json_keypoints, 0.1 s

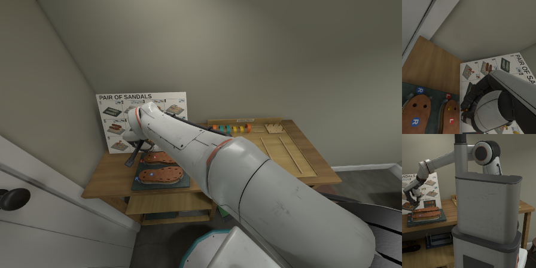R 113 644 898, 26 7 -96, -29 96 -1, 0, tips 21 57 176, 34 79 178, 9 75 177, -14 61 79, -32 60 72. Base. Head 43 46. Camera -2 213 1388, 51 47 -72, 68 -73 0
{"arm": {"points": [81.6, 635.9, 1013.8, 116.2, 634.8, 898.5, 110.4, 653.9, 898.3], "thumb": [20.9, 57.1, 176.4], "index": [33.7, 79.1, 177.9], "middle": [8.5, 75.5, 177.4], "ring": [-14.2, 61.4, 79.3], "little": [-31.5, 59.7, 72.2]}, "base": [0.0, 0.0, 0.000], "head": [0.750, 0.804]}

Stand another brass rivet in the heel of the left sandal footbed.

{"arm": {"points": [74.1, 640.5, 1007.2, 108.1, 640.2, 891.7, 102.2, 659.5, 891.7], "thumb": [20.9, 62.1, 174.4], "index": [32.8, 75.5, 176.9], "middle": [8.6, 73.3, 176.2], "ring": [-14.5, 61.1, 79.7], "little": [-31.0, 59.7, 72.2]}}
